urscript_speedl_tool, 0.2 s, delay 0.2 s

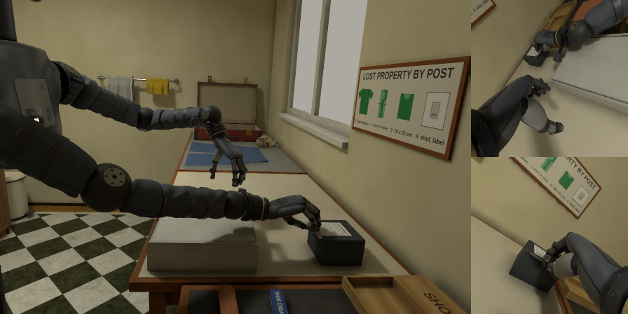R 218 360 756, 71 70 5, 70 -71 5, 0, tips 16 42 122, 22 56 125, 4 57 125, -12 55 121, -28 53 110. L -24 305 961, -11 99 -9, -81 -4 58, 78, tips 15 0 124, 21 -94 126, 4 -93 125, -12 -94 121, -27 -93 108. Base. Camera 442, 1 23 97, 100 -5 0

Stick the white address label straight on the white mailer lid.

speedl(in_tool([0.001, 0.017, -0.007, 0.00, 0.00, 0.00]), a=5) # right
rq_move(255) # right
set_thumb([0.000, 0.000, 0.000]) # right
set_index([0.000, 0.000, 0.000]) # right
set_middle([0.000, 0.000, 0.000]) # right
set_ring([0.000, 0.000, 0.000]) # right
set_little([0.000, 0.000, 0.000]) # right
speedl(in_tool([0.000, 0.000, 0.000, 0.00, 0.00, 0.00]), a=5) # left
rq_move(46) # left
set_thumb([0.000, 0.000, 0.000]) # left
set_index([0.000, 0.000, 0.000]) # left
set_middle([0.000, 0.000, 0.000]) # left
set_ring([0.000, 0.000, 0.000]) # left
set_little([0.000, 0.000, 0.000]) # left
set_base([0.000, 0.000, 0.00])
